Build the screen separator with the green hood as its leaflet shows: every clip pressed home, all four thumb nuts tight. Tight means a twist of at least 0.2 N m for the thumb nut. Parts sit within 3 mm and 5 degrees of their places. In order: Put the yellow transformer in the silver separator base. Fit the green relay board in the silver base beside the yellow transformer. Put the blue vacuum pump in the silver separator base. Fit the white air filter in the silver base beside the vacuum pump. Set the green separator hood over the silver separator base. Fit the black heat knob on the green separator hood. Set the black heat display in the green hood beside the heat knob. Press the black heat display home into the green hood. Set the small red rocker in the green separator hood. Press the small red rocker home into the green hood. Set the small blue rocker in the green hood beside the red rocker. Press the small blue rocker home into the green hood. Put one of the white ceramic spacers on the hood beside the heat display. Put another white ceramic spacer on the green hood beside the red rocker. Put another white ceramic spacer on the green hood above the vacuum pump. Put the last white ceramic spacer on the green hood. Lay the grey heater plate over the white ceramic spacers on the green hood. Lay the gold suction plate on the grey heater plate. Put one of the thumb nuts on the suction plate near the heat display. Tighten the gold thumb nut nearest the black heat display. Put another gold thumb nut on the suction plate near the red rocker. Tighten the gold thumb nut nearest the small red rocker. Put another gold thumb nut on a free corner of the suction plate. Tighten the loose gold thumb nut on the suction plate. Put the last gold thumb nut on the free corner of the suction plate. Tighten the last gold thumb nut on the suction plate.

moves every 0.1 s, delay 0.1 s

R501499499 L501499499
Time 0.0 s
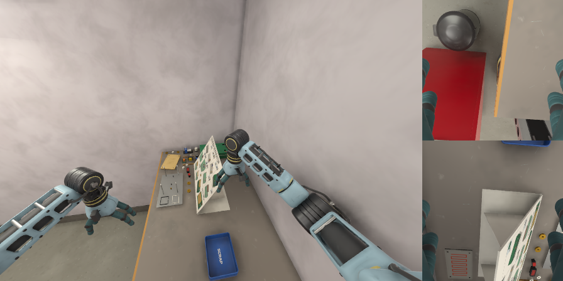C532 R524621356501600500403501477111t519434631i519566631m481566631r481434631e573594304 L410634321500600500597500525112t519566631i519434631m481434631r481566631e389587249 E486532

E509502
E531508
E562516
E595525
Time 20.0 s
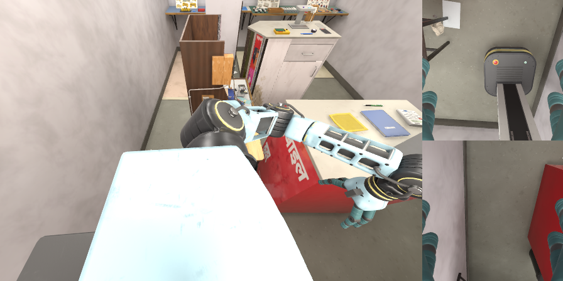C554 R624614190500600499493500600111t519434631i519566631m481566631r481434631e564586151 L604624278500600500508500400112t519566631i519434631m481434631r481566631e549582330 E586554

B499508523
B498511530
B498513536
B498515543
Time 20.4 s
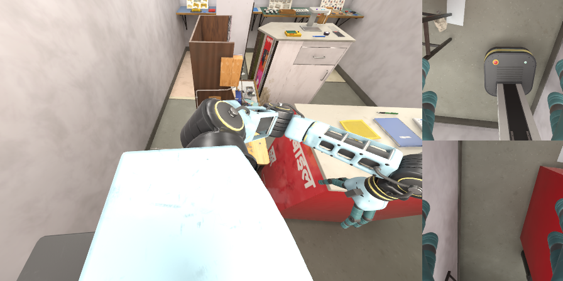C554 R623614190500600500493500600111t519434631i519566631m481566631r481434631e564586151 L604624278500600500508500400112t519566631i519434631m481434631r481566631e549582330 E586554

B497518549
B496520554
B496522560
B496523565
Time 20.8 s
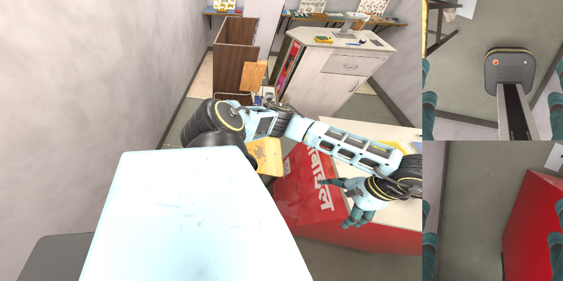C554 R623614190500600499493500600111t519434631i519566631m481566631r481434631e565586154 L604624278500600500508500400112t519566631i519434631m481434631r481566631e546582333 E586554

B496525569
B495526573
B495527577
B495528579
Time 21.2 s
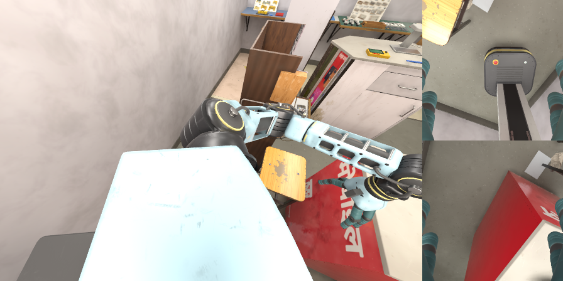C554 R623614190500600499493501600111t519434631i519566631m481566631r481434631e566586154 L604624278500600500508500400112t519566631i519434631m481434631r481566631e546582333 E586554

B494529581
B494530583
B494530584
B494531585
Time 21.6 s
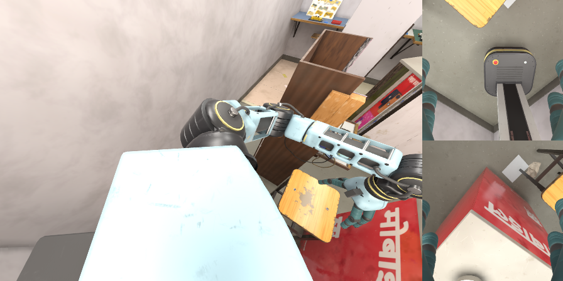C554 R623614190500600499493501600111t519434631i519566631m481566631r481434631e566586154 L604624278500600500508500400112t519566631i519434631m481434631r481566631e546582333 E586554

B494531585
B494530583
B494529582
B495528580
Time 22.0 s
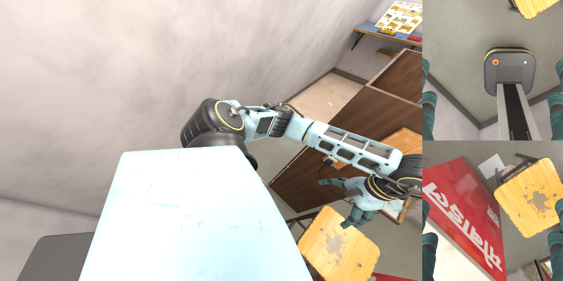C555 R623614190500600499493501600111t519434631i519566631m481566631r481434631e563586150 L604624278500600500508500400112t519566631i519434631m481434631r481566631e549582329 E586554

B495528577
B495527574
B495525571
B496523566
